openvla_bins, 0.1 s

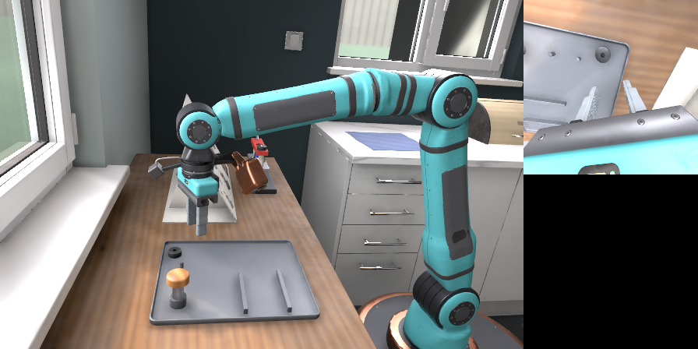R -145 111 836, -8 93 35, -53 -34 78, 43. Camera 473, 8 -93 -35

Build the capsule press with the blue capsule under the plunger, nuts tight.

121 134 125 127 131 130 100
